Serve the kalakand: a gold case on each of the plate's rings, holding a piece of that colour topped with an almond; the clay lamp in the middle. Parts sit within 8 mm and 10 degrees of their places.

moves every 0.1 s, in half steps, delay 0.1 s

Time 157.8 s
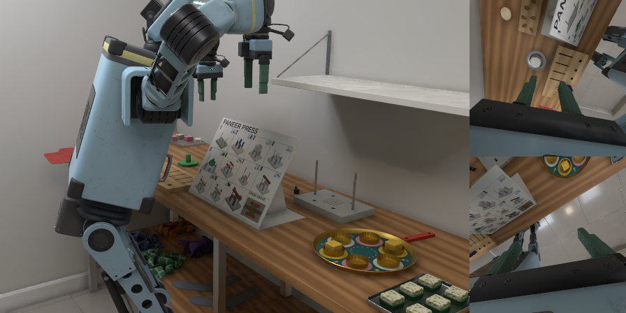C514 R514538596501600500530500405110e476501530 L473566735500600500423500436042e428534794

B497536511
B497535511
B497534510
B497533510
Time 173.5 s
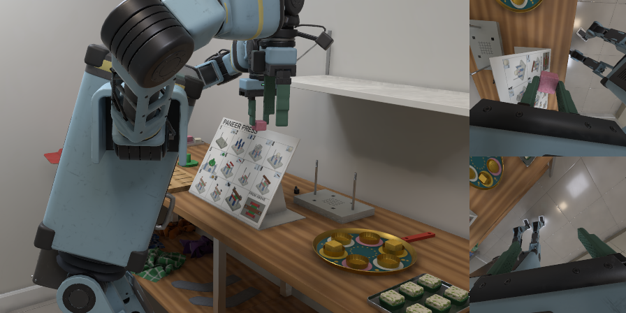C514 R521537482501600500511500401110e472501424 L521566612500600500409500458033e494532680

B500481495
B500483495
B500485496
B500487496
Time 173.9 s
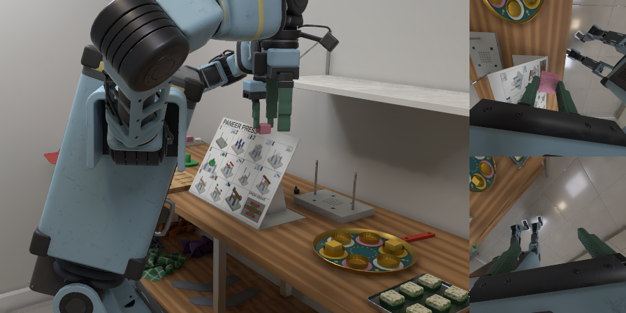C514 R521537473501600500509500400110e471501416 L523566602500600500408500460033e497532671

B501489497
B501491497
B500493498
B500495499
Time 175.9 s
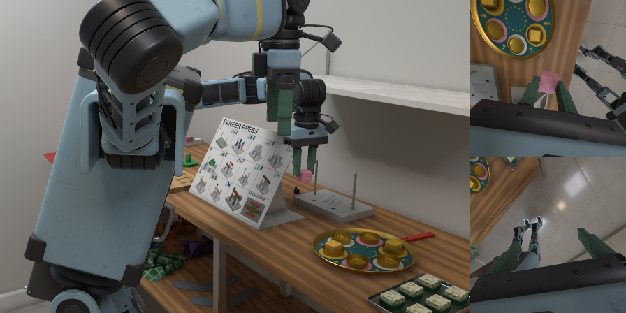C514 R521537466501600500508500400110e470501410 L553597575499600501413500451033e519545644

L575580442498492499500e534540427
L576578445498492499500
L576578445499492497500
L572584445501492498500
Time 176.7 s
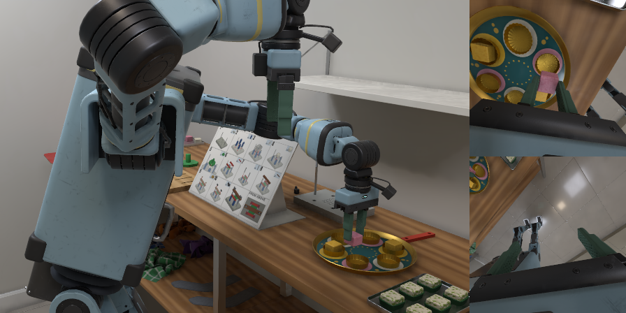C514 R521537466501600500508500400110e470501410 L581631554500600500418500443033e527563609

L508518496
hold
L502500501
hold
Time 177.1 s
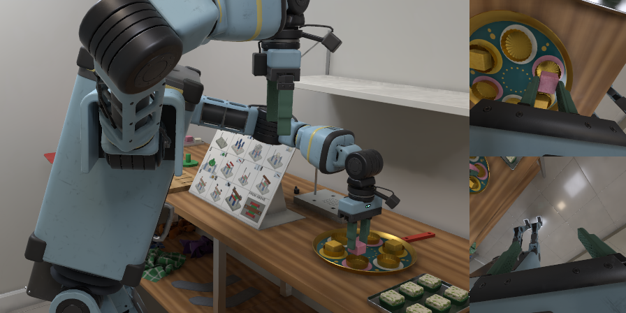C514 R521537466501600500508500400110e470501410 L582633554500600500418500443033e527565607

L501502498
L501510498
L503520497
L503524497
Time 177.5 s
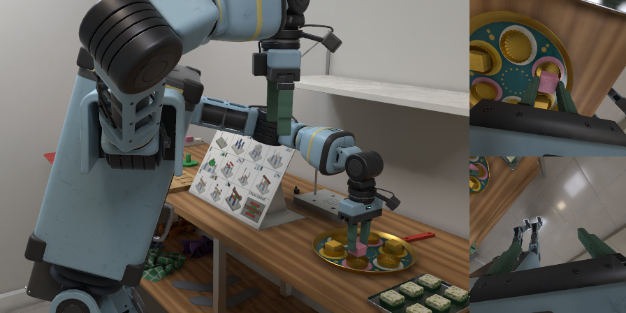C514 R521537466501600500508500400110e470501410 L582635554500600500418500443033e527566606

L501526496
L501522498499498502500
L500516500
L500508500
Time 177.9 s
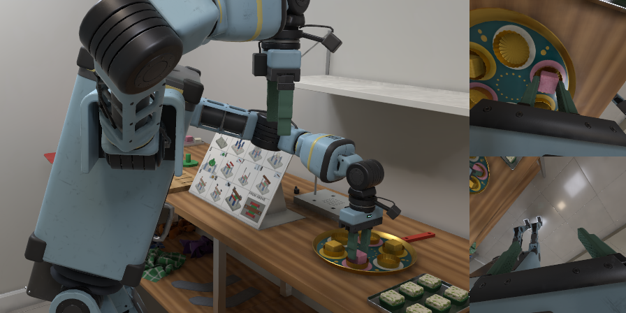C514 R521537466501600500508500400110e470501410 L582640553500600500418500442033e526569604

hold
hold
L500500500500500500509
hold
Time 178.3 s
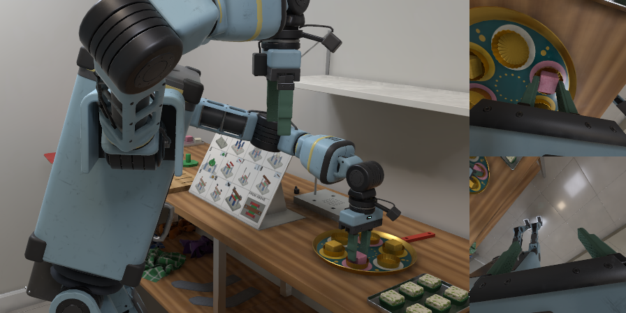C514 R521537466501600500508500400110e470501410 L582641553500600500418500442041e526569604

hold
hold
L500496500e503490503
L500482500
L497464503
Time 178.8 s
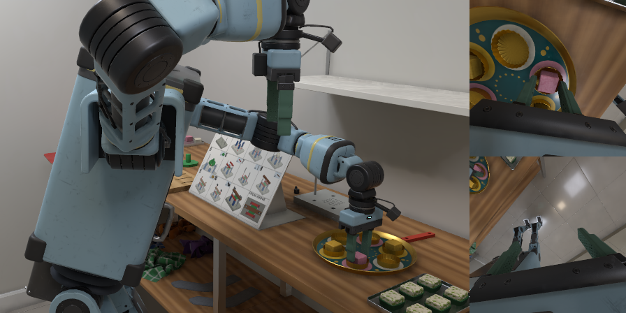C514 R521538466501600500508500400110e470501410 L582639553500600500418500442042e527567604

L483434513500496500500
L464412528500490500500
L445402541500484500500
L432406550500480500500e489448595
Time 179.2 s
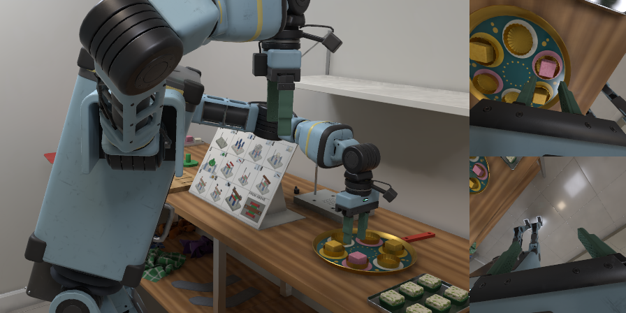C514 R521537466501600500508500400110e470501410 L577624557500600500421500438042e527559619

L423408557502478501500e480448596
L418414558502476501500e473454590
L418416558499476502500e467458584
L420416560499476502500
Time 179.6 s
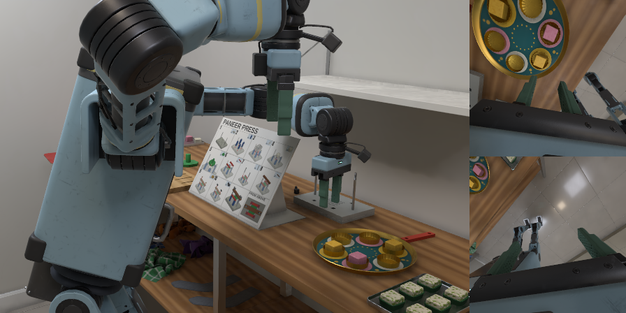C514 R521537466501600500508500400110e470501410 L558602570501600500435500424042e521548639

L420416560502476501500
L418418560501476503500
L418414558501476503500
L418416558501476503500
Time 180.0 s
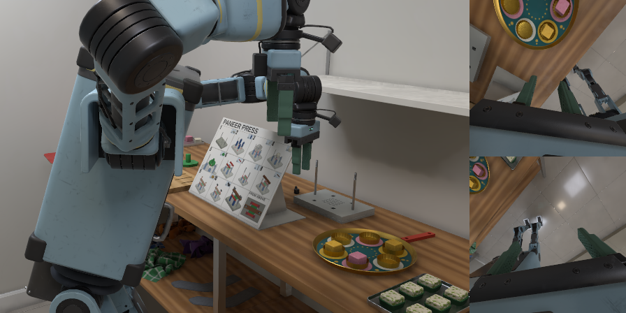C514 R521538466501600500508500400110e470501410 L540583583501600500449500414042e512540654

L424422555500478500500e444454556
L429428551500480500500e447460546
L448446538501484503500e460472533
L467466523501490503500e475482519
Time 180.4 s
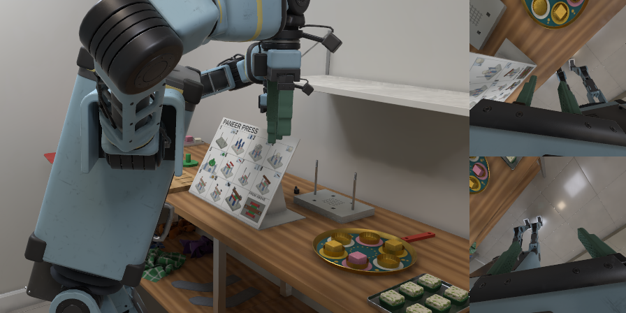C514 R521537466501600500508500400110e470501410 L527569593501600500461500408042e501532664

L486484512e489494509
hold
L500500500
hold
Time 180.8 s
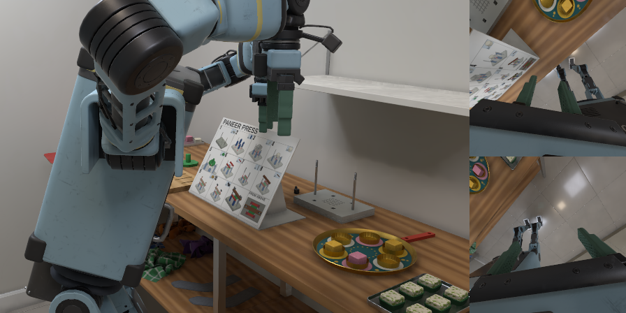C514 R521537466501600500508500400110e470501410 L524566595500600500464500407042e499531665

hold
B500501500
L500500500 B500503501
B500505501
B500507502
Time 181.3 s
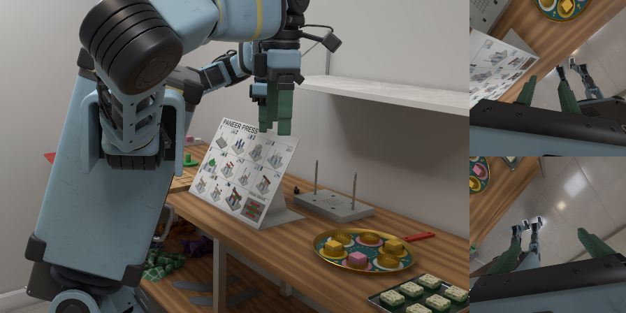C514 R521537467501600500508500400110e470501412 L524566595500600500464500407042e499531666

B500509502
B499510503
B499512503
B500514504
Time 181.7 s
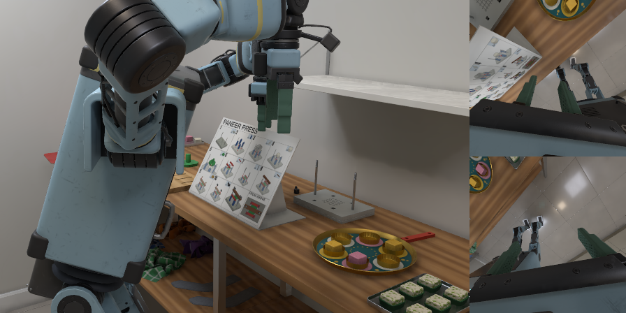C514 R521538473501600500509500400110e471501416 L523566601500600500465500406042e497531671

B500516504
B499518505
B499520505
B499521505
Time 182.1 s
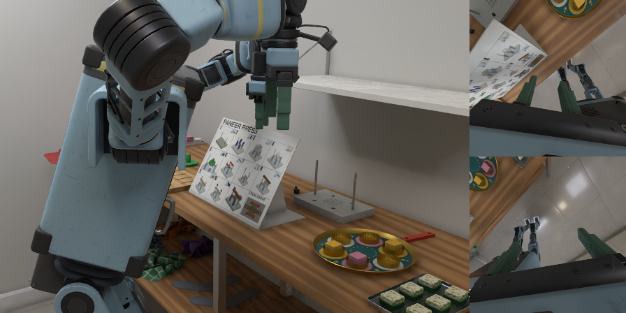C514 R521538480501600500511500401110e471501424 L521566609500600500466500406042e494531680

B499523506
B500524507
B500526507
B499527507
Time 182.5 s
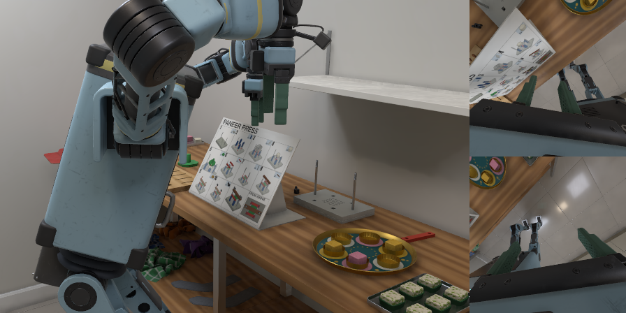C514 R521537492501600500512500401110e473501436 L518566621500600500468500405042e490531692

B499529507
B499530508
B499532508
B499533508
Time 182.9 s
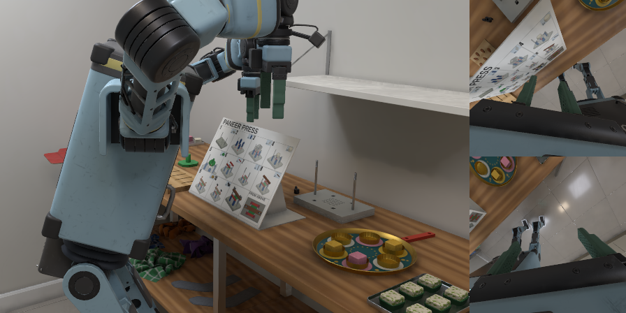C514 R520537509501600500515500401110e473501450 L514566637500600500471500404042e485531706

B499534509
B498534509
B498535509
B499537510
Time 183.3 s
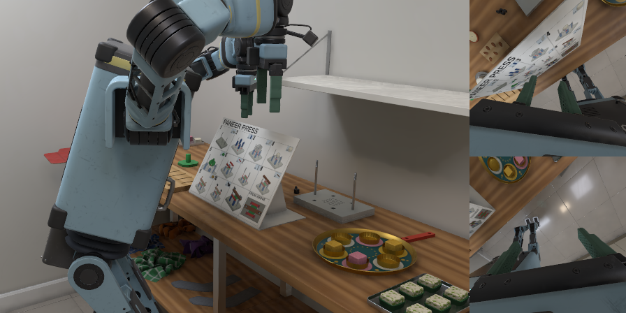C514 R519537524501600500517500402110e474501466 L510566652500600500473500404042e479531722

B499538510
B499538510
B498538510
B498539510
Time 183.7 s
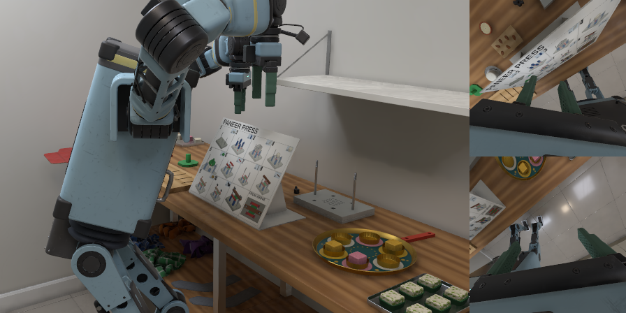C514 R517537546501600500521500402110e474501484 L504566673500600500476500403042e471531740

B499539510
B499540510
B498541511
B498540511
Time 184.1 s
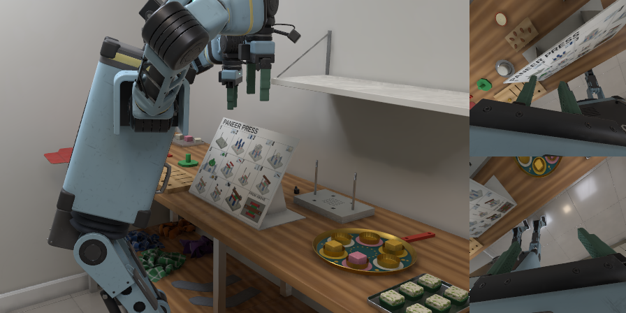C514 R515538565501600500524500403110e473501502 L498566693500600500479500402042e462531758

B499540511
B499540510
B498540510
B498539510
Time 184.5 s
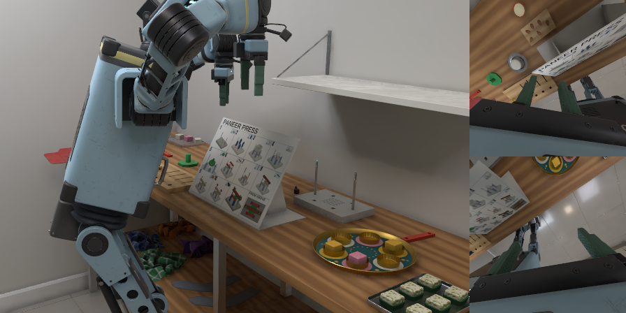C514 R512538585501600500527500404110e472501521 L490566712500600500482500402042e453531777

B499539510
B499539510
B499539510
B498538510
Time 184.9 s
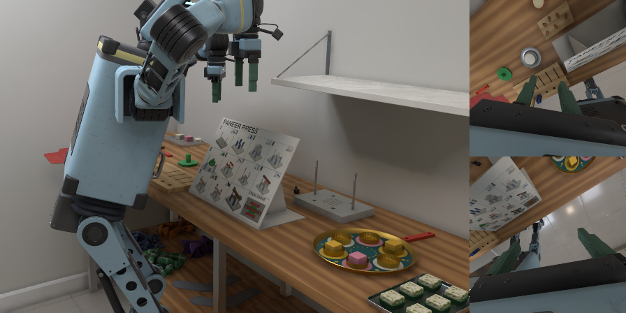C514 R508537602501600500530500405110e471501539 L484566728500600500485500401042e443531794

B498537510
B499536510
B499535509
B499534509
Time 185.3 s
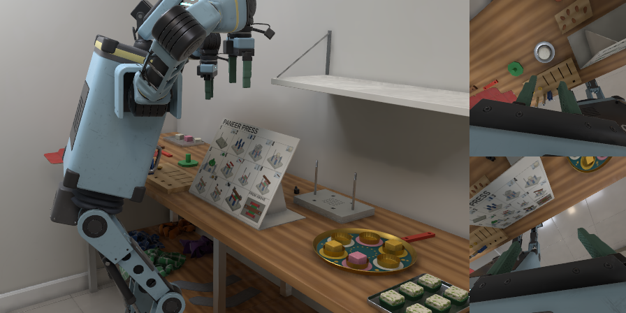C514 R504537620501600500533500405110e469501556 L476566746500600500488500401042e433531810

B499533509
B499532508
B499531508
B499530508
